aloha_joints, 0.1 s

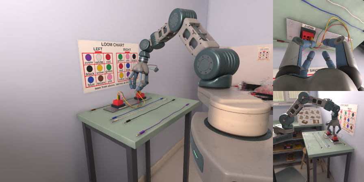R joints 84 -31 37 79 -34 59 -58, 442 -452 942, 24 16 -96, 78 56 29, 38, tips 0 -25 155, 32 0 158, 0 32 158, -32 0 158. Torso joints 578. Base. Camera 239 434 1120, 22 -95 -22, -98 -22 -4
[1.471, -0.547, 0.642, 1.381, -0.600, 1.023, -1.013, 0.24, 0.000, -0.025, 0.155, 0.032, 0.000, 0.158, 0.000, 0.032, 0.158, -0.032, 0.000, 0.158, 0.578, 0.000, 0.000, 0.000]

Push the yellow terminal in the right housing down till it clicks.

[1.451, -0.495, 0.634, 1.353, -0.682, 1.057, -0.955, 0.45, 0.000, -0.060, 0.162, 0.032, 0.000, 0.158, 0.000, 0.032, 0.157, -0.032, 0.000, 0.158, 0.577, 0.000, 0.000, 0.001]
